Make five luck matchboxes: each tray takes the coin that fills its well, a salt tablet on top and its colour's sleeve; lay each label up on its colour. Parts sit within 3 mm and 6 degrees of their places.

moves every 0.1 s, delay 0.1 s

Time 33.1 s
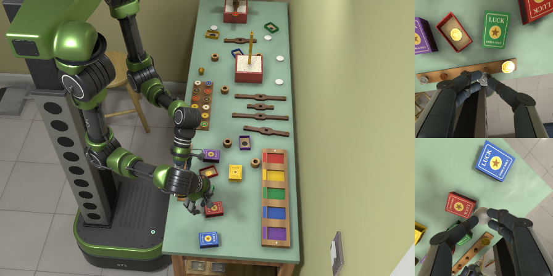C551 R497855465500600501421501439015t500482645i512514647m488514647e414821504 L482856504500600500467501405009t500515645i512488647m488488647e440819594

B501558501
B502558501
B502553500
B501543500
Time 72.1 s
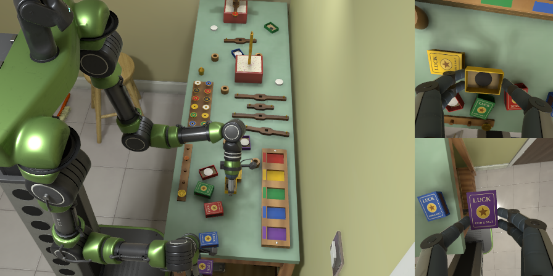C551 R496856408517598499492500400043t500470645i512530647m488530646e403820410 L526862489500600500494500400058t500537645i512462647m488462647e442819515

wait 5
L499499501
hold
hold
L499510500500500499500
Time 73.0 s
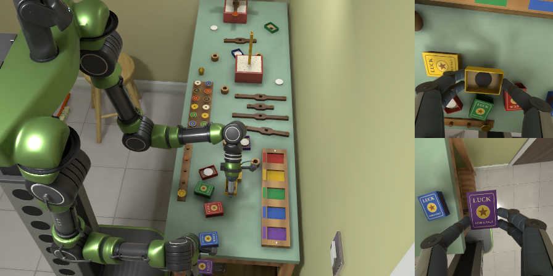C551 R496856408517598499492500400043t500470645i512530647m488530646e403820410 L526862488500600500493500400058t500537645i512462647m488462647e442819515

L500520498
L499524498
L499520499
L499512500
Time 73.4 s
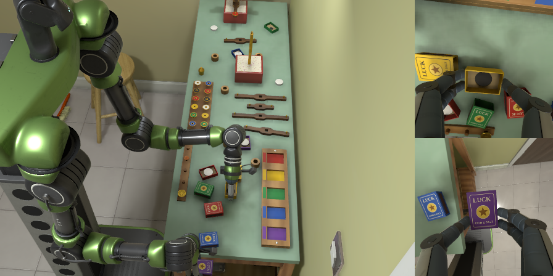C551 R496856408517598499492500400043t500470645i512530647m488530646e403820410 L526868488500600500493500400058t500537645i512462647m488462647e441819515

hold
hold
hold
hold
L499500500t500495500i500505500m500504500
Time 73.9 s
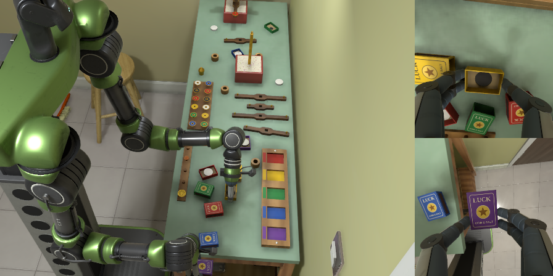C551 R496856408517598499492500400043t500470645i512530647m488530646e403820410 L526870488500600500493500400059t500538645i512462647m488461647e441819515

L499501500t500501500i500501500m500501500
Lt500502500i500498500m500498500
L500498500t500502500i500497500m500497500
L500486500t500503500i500496500m500496500
L500474500t500505500i500495500m500495500
L499475500i500497500m500497500
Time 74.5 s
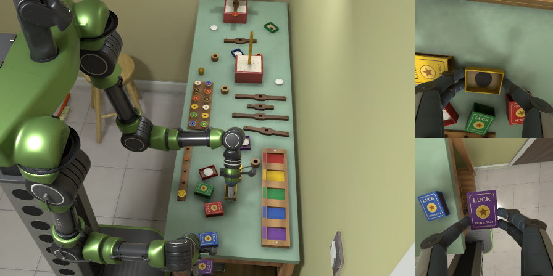C551 R496856408517598499492500400043t500470645i512530647m488530646e403820410 L526868488500600500493500400065t500541645i512459647m488458647e441819515

L499483500
hold
hold
hold
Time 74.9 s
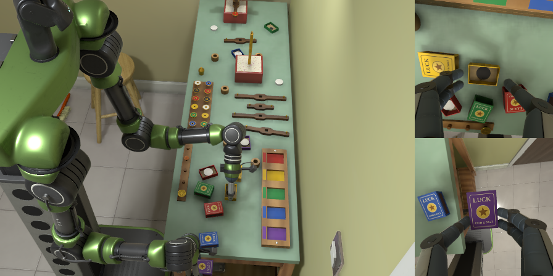C551 R496856408517598499492500400043t500470645i512530647m488530646e403820410 L526863488500600500493500400071t500544645i512456647m488456647e442819515

hold
L501495509499493500500t500495501i500508500m500508500
L504490520498485500500i500511500m500511500
L508487536496474501500t500495500i500505500
L511487548495465501500t500495500i500505500m500505500
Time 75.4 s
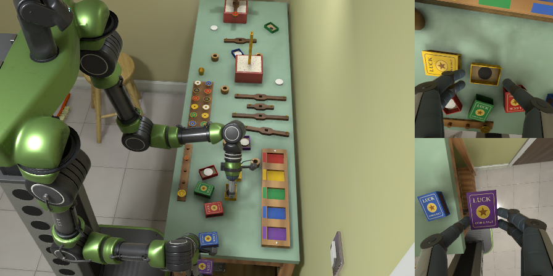C551 R496856408517598499492500400043t500470645i512530647m488530646e403820410 L527861491500600499501499400060t500541646i512463647m488463647e441820516

L512489557494459502500t500495500i500503500
L513492560494456502500t500495500
L513494561494455503500t500497499i500503499m500504499
L513496561494455504500t500498500i500501500m500501500
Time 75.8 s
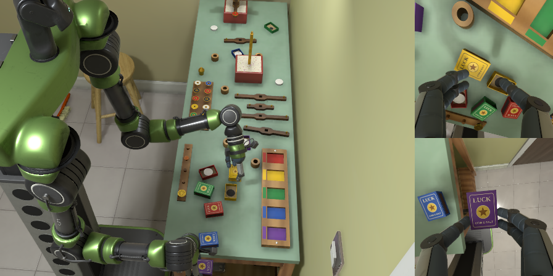C551 R496856408517598499492500400043t500470645i512530647m488530646e403820410 L531858508500600492543493410052t500535646i512467647m488466647e439820519

L514498561494455504500t500499500
L514499561494456505500m500499500
L514501561494456506500
L514502561494456507500
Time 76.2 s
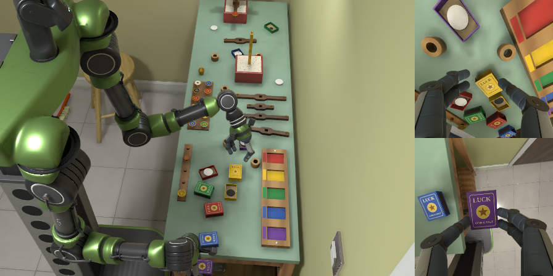C551 R496856408517598499492500400043t500470645i512530647m488530646e403820410 L535858527500599485580491441050t500534646i512467647m488467647e440820522

L513505559494457507500
L512508556495460507500
L510510547496466507500
L508511536497474505500
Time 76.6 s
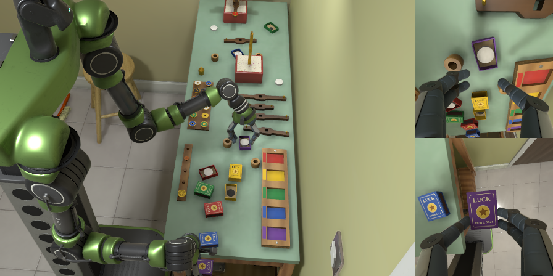C551 R496856408517598499492500400043t500470645i512530647m488530646e403820410 L540860545500598478598496483050t500534646i512467647m488467647e444818527

L505508522498484503500
hold
hold
hold
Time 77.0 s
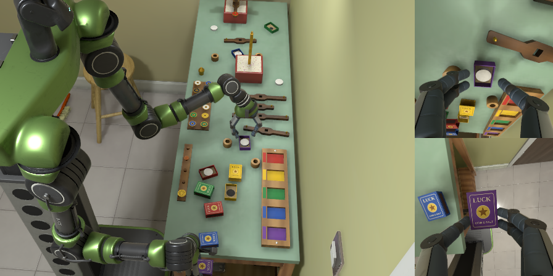C551 R496856408517598499492500400043t500470645i512530647m488530646e403820410 L542862552501597475600500501050t500534646i512467647m488467647e446818528

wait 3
L499499499
hold
hold
L498510499
L499520499
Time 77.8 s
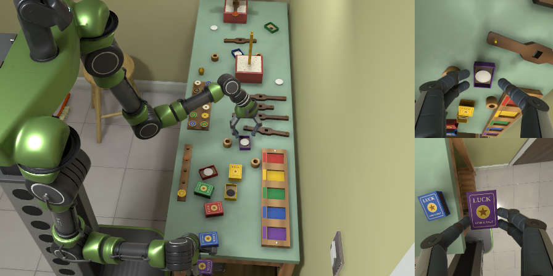C551 R496856408517598499492500400043t500470645i512530647m488530646e403820410 L542862552501597476600500501050t500534646i512467647m488467647e446818528

L499523499
L499519500
L499511500
hold
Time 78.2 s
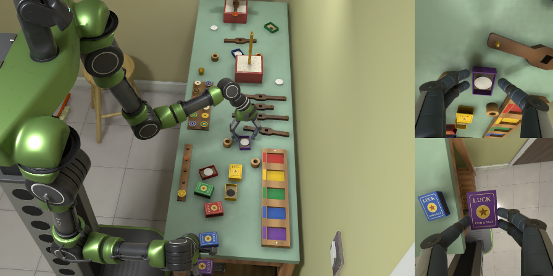C551 R496856408517598499492500400043t500470645i512530647m488530646e403820410 L542869552501597476600500501050t500534646i512467647m488467647e446818528

hold
hold
hold
Lt500495500i500505500m500505500
hold
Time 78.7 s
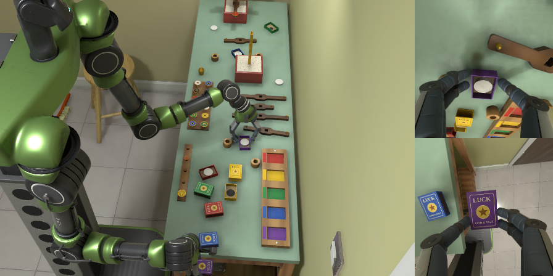C551 R496856408517598499492500400043t500470645i512530647m488530646e403820410 L541870552501597476600500501048t500533646i512468647m488468647e446818528

Lt500495500i500505500m500505500
Lt500495500i500505500m500505500
Lt500499500i500502500m500502500
Lt500496499i500503499m500503499
Lt500492498i500506499m500505499
Lt500489497i500508498m500508498
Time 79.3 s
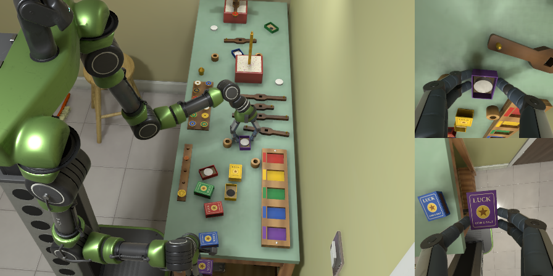C551 R496856408517598499492500400043t500470645i512530647m488530646e403820410 L541870552501597476600500501040t500529646i512472647m488472647e446818528

hold
Li500509498m500509498
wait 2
R500497510501496499500 L499495500
R501494523501491497500 L499490500
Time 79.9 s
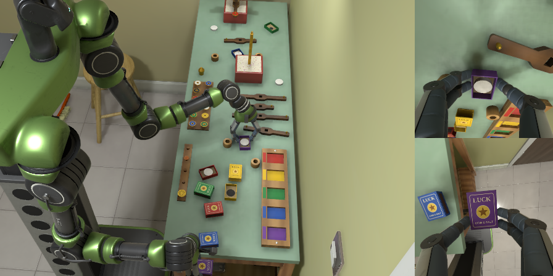C551 R496856408517598499492500400043t500470645i512530647m488530646e403820410 L541870552501597476600500501038t500528645i512472647m488472647e446818528

R503494541502485494500 L499483500
R505496556503479492500 L499478498
R506500566503476491500 L498478493500502500500
R506504570503474490500 L498481485500506500500
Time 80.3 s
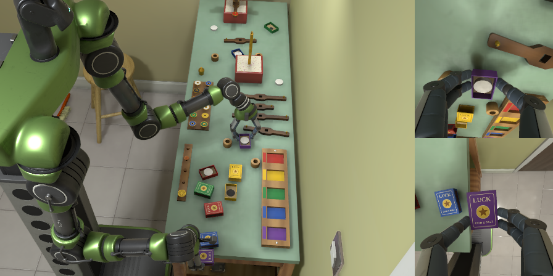C551 R498854423524597505512502401043t500470645i512530647m488530646e402820408 L541864552501597476600499501038t500528645i512472647m488472647e446818528

R506509569503474489500 L497483474500510501500
R505513564503476489500 L496484462499515500500
R504514553502480491500 L494485450499520500500
R503513540501485493500 L493487439499524500500
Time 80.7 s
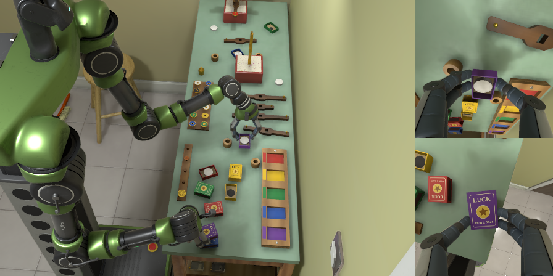C551 R500858444532594514537501407043t500470645i512530647m488530646e405820405 L540859542497597476599500487038t500528645i512472647m488472647e445818526

R501509524501491495500 L492489432499527500500
R500505512 L492491429499528500500
L492492428499528500500
L492493428499528500500
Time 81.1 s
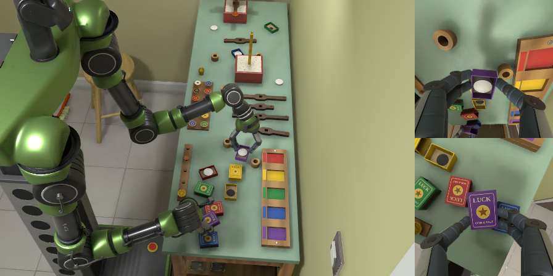C551 R501860450534592517544500410043t500470645i512530647m488530646e406821405 L538857523491597477593500463038t500528645i512472647m488472647e445819522

L492494428499529500500
L492495428499529500500
L492495427499529500500
L492496427499528500500
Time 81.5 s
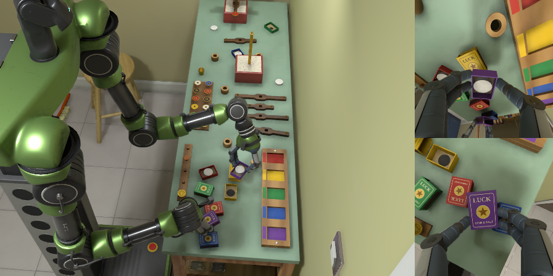C551 R501860450535592517544500410043t500470645i512530647m488530646e406821405 L536855501484597481577500436038t500528645i512472647m488472647e447818518

L492497427500528500500
L491499429500528500500
R499500500 L493502436499525500500
L492506445499522500500
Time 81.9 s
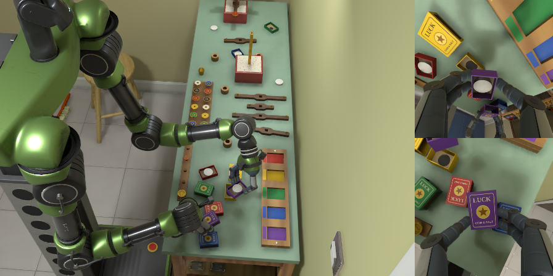C551 R501860450535592517544500410043t500470645i512530647m488530646e406821405 L534854479479597487554500416038t500528645i512472647m488472647e453816512

L489508456499517500500
L484508465499512500500
L481505476
L481503484
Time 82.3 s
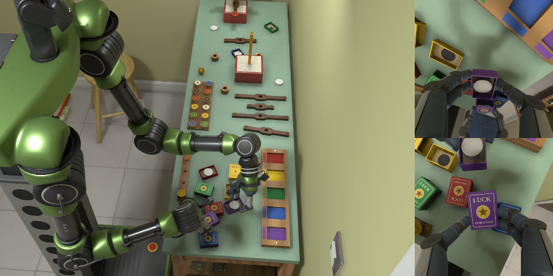C551 R501860450535592517544500410043t500470645i512530647m488530646e406821405 L530857465477597490538500407038t500528645i512472647m488472647e454816509

L486501492500501500500
hold
hold
hold
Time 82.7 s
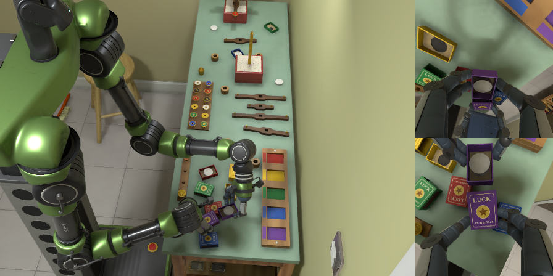C551 R500860450535592517544500410043t500470645i512530647m488530646e406821405 L526858462477597491536500407038t500528645i512472647m488472647e451817509

L499499500
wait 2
R499500500500500499500 L497499499
L495499497501501500500
R499500500501499498500 L494499496
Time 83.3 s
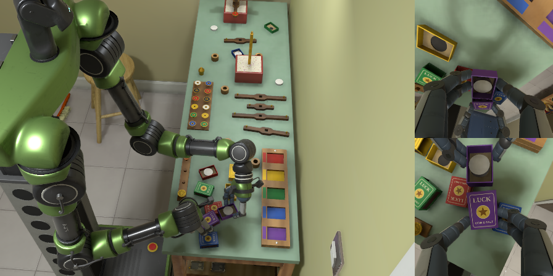C551 R501860450535592517544500410043t500470645i512530647m488530646e405820405 L526858461476597491536500407038t500528645i512472647m488472647e451817509

L494500496
L494500496
R499500500500500500500 L495501496
R500499500499501501500 L495501497
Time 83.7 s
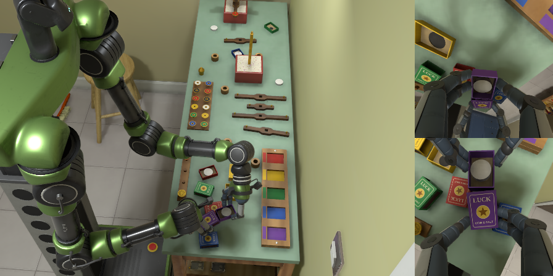C551 R500861450536592518545500411043t500470645i512530647m488530646e405820404 L524858460476597492536501407038t500528645i512472647m488472647e450817508

R500498500499501502500 L495501497
R500496502497502505500 L495500498
R500494503496504509500 L494500498
R501493504494505511500 L492499498
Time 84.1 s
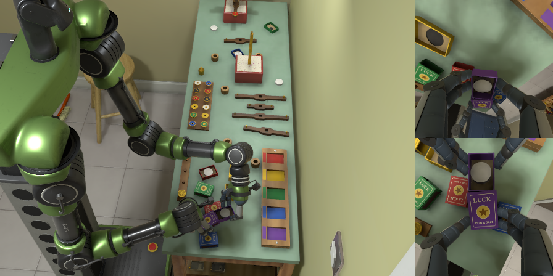C551 R500860450532593515543500410043t500470645i512530647m488530646e407821405 L523858459476597492536501407038t500528645i512472647m488472647e449817509

R502493505495505512500 L491499498
R502494504495504510500 L491499497
R502495503497503508500 L491499497
R501495502497503506500 L491499497
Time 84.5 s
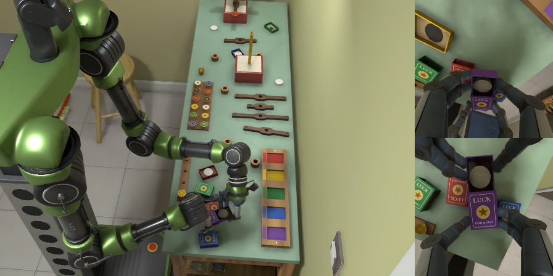C551 R501858451522597509538500408043t500470645i512530647m488530646e414821406 L521858459477597492536501407038t500528645i512473647m488472647e447818509

L490499497
R500498502 L490500497
L491500497
L493500498
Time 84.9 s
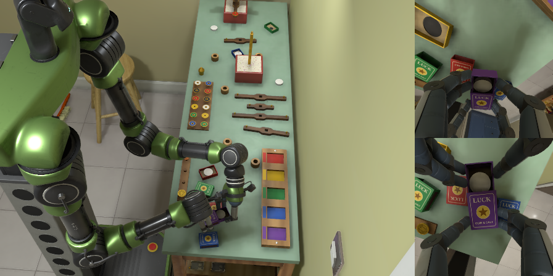C551 R501858451518598507537500407043t500470645i512530647m488530646e416821407 L518858458476597492536501407038t500528645i512472647m488472647e446818509

hold
L497499499
hold
hold
R500499500503500498500 L498497499503500497500
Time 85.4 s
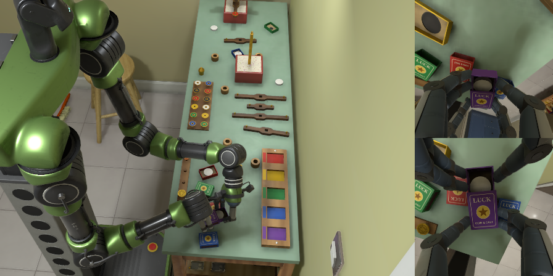C551 R501858451518598507537500407043t500470645i512530647m488530646e416821407 L518858458476597492536501407038t500528645i512472647m488472647e445818509

R499499499505500495500 L497495498505500495500
R498499498508500493500 L496493497507500493500
R497499498508500492500 L496492497508500492500
R498499499506500494500
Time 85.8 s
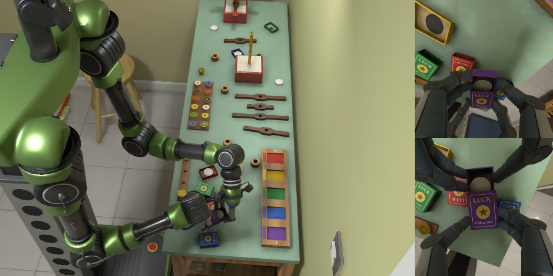C551 R501858451523597512537503407043t500470645i512530647m488530646e412821406 L517857457481598497536504407038t500528645i512472647m488472647e443819509

R499499500503500497500
R500499501499500501500 L499501501499500501500
R501500502496500504500 L500504502495500505500
R502500503493500507500 L501506502493500507500
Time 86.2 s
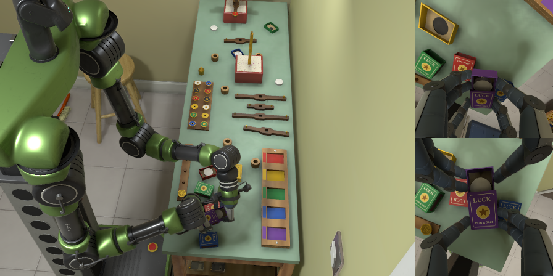C551 R500857451526596515537505407043t500470645i512530647m488530646e411821406 L517856457485599500536505407038t500528645i512472647m488472647e443819509

R502500503492500508500 L501506502492500508500
Ri500491498m500492498
L500502501
hold
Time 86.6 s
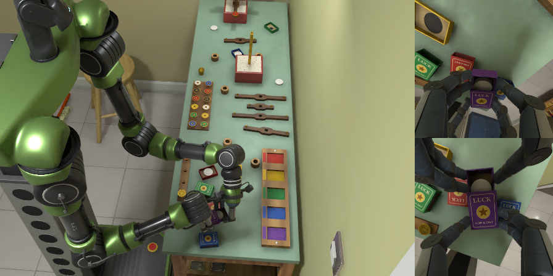C551 R501858451519598508536501407043t500470645i512530647m488530646e416821407 L517858458477597493535501407038t500528645i512472647m488472647e445818509

hold
hold
L500499500t500496499i500505499m500505499
L502499501t500501500i500501500m500501500
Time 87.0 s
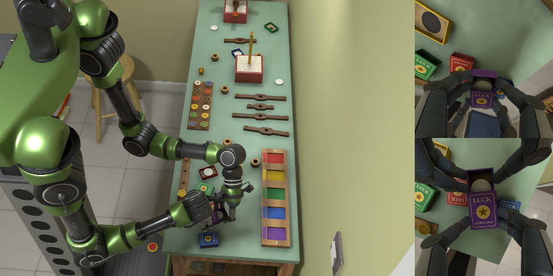C551 R501858451518598507536500407043t500470645i512530647m488530646e416821407 L517858458477597492535501407039t500528645i512472647m488472647e445818509

L503499501t500502500i500498500m500498500
L505500502499499501500t500502500i500497500m500497500
L513502505497499507500t500503500i500496500m500496500
L520505511495500513500t500505500i500495500m500495500
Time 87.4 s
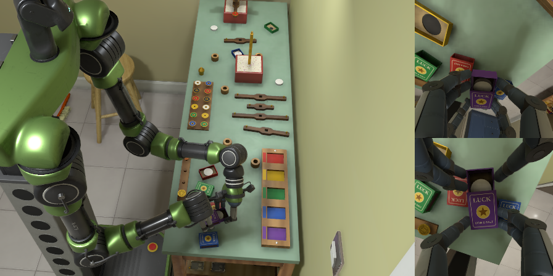C551 R501858451518598507536500407043t500470645i512530647m488530646e416821407 L520858458473596491536501407045t500531645i512469647m488469647e447818509

L517504521495500513500t500504500
L508502528
L495500524
L487499514
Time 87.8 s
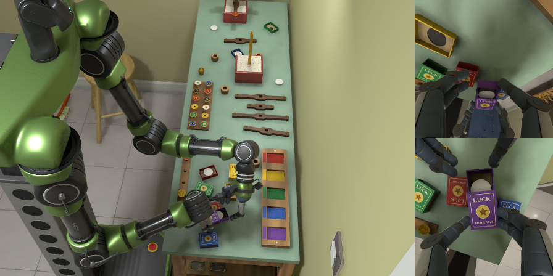C551 R501858451518598507536500407043t500470645i512530647m488530646e416821407 L523859465464593487536501407051t500535645i512466647m488466647e453816510

L482498503
L481498496
L481499493
L480499492
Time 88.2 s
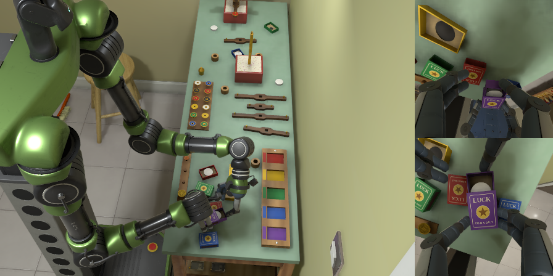C551 R501858451518598507536500407043t500470645i512530646m488530646e416821407 L518859465465593487536501407052t500535645i512466647m488466647e448818511

L481499493
L483498494
L487499496
hold
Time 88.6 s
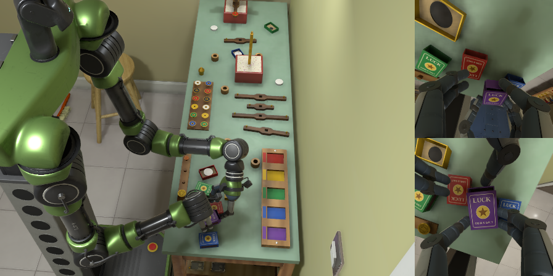C551 R501858451518598507536500407043t500470645i512530646m488530646e416821407 L513858463465593487536501407052t500535645i512466647m488466647e444819511

Lt500500501
hold
hold
R503499492 L508497503t500494500i500505500m500505500
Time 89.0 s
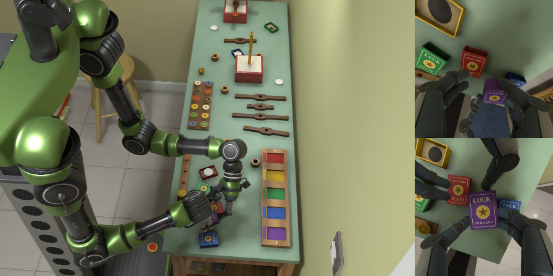C551 R501858451518598507536500407043t500470645i512530646m488530646e416821407 L513859463465593487536501407053t500536646i512466647m488466647e444819511

R506499484 L515495507500501500500
R512499471499499500500 L508491512500503497500i500505500m500505500
R519498462 L491490515500507494500t500496499i500504499m500504499
R530497455499500500500 L467490521500512488500t500499500i500502500m500502500
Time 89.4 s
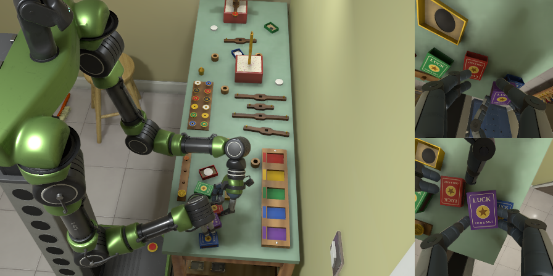C551 R504858444518598507537500407043t500470645i512530646m488530646e418821407 L515857466466593488534500406042t500530646i512471647m488471647e445818512

R542495454499502500500 L449493528500516484500
R555495468499504500500 L438497532501519482500
R564496487499507500500 L434503534502521481500
R570498507499511500500 L435509533503521482500
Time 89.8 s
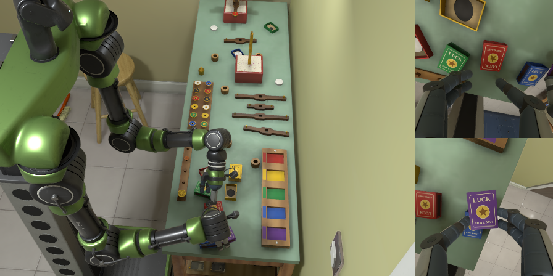C551 R519857433518598506534500406043t500470645i512530646m488530646e431820408 L499856475482598493515496401041t500530646i512472647m488472647e424821517

R571499520499515499500 L439514531504520483500
R571501527499519499500 L450515526504516487500
R570502528499522499500 L462515519503512490500
R564503524500522499500 L477510512502508494500
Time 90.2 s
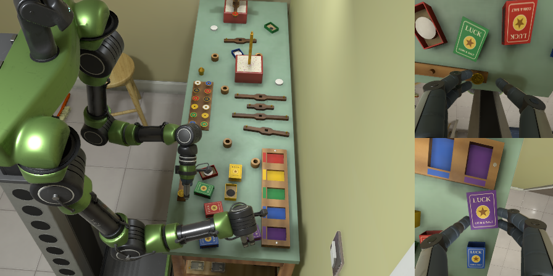C551 R542857439518598502517499401043t500470645i512530646m488530646e450815411 L482860484498600499496499400041t500530646i512472647m488472647e402818523

R556503518500520499500
R544504512500517499500 L496502502
R532503508500513499500
R519502505
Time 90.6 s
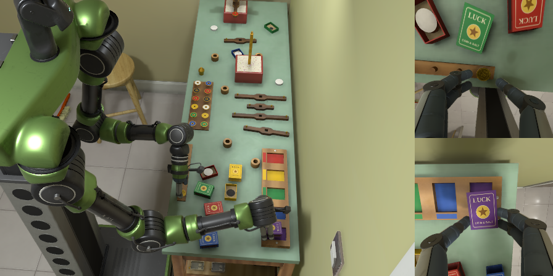C551 R558859444518598498497498400043t500470645i512530646m488530646e462809414 L480862486500600500492500400041t500530646i512472647m488472647e398817524

R509500502500504499500
R503499501500502499500
R500499500
hold
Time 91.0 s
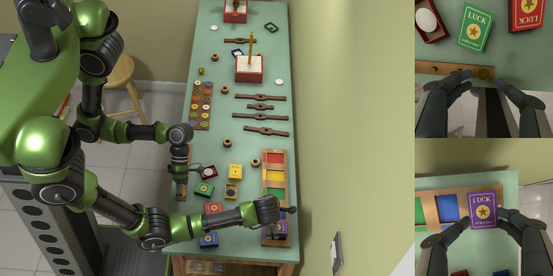C551 R560859445519598497493498400043t500470645i512530646m488530646e463808415 L480862486500600500492500400041t500530646i512472647m488472647e398817524

hold
R499508499501500499500 L499507499t500494500i500506500m500506500
R499516499501501498500 L499514499
R499520499 L499516499t500494500
R499517499 L499513499t500494500i500506500m500506500
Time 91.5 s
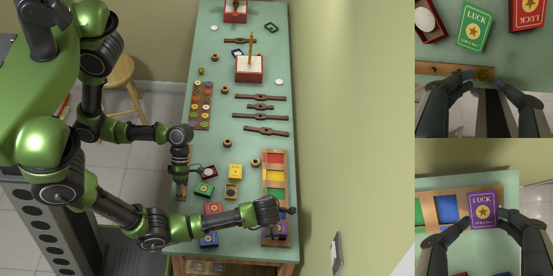C551 R560862444520598498493499400043t500470645i512530646m488530646e462809414 L480864485500600500492500400031t500525646i512476647m488476647e398817524

R499511499 L499508500501500500500t500494500i500506500m500506500
L499504500t500494500i500506500m500506500
Lt500494500i500506500m500506500
Lt500494500i500506500m500506500
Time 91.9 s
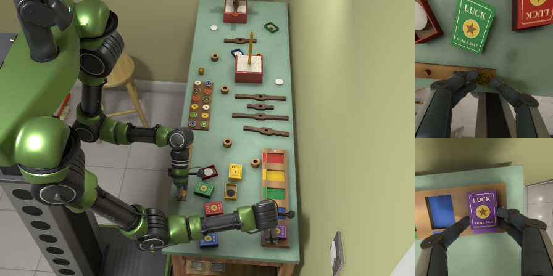C551 R560866444520598498492499400043t500470645i512530646m488530646e462809414 L480867485500600500492500400019t500518646i512483647m488482647e398817524

Lt500494500i500506500m500506500
Lt500494500i500500499m500506500
Lt500497499i500503499m500503499
R499499500 Lt500493497i500505498m500505498
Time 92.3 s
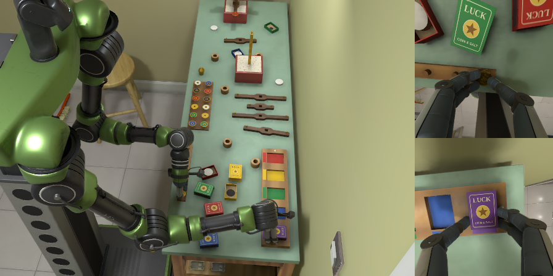C551 R560866444520598498492499400043t500470645i512530646m488530646e462809414 L480867485500600501492500400012t500514647i512485647m488486648e398817524

Rt500507499i500494499m500494499 L499499500t500490495i500509497m500508496
R499500500t500502500i500498500m500498500 L499493500t500489495i500509497m500509496
Rt500499500i500501500m500501500 L501486500
Rt500498500i500502500m500502500 L510482500
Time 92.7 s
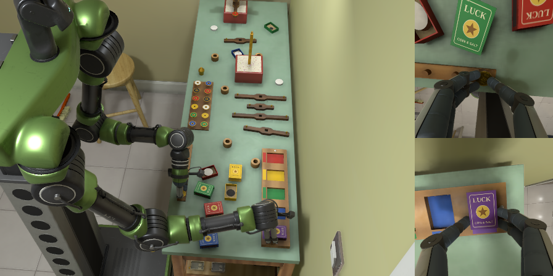C551 R560866444520598498492499400044t500469646i512530647m488530646e462809414 L480866485500600501492501400012t500515646i512486647m488486647e398817524

R499498500t500497500i500504500m500504500 L523481501
R499489500t500496500i500504500m500505500 L542482502
R497478500t500488500i500512500m500514500 L559484504
R488474499500499500500m500511500 L571489505
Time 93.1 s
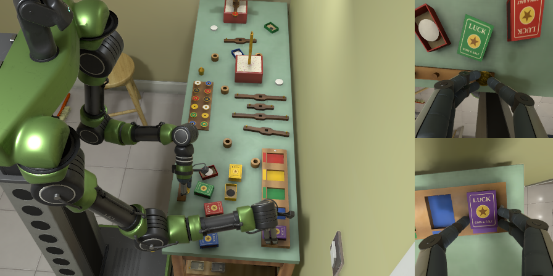C551 R560864444520598498492499400052t500465646i512534647m488534646e462809414 L488860486500600500492500400012t500515646i512486647m488486647e409820520

R475477497500497501500t500492500 L575493505
R455483495500496501500m500503500 L575499505
R438487493500494501500 L571504505
R425492491500493501500 L558508504
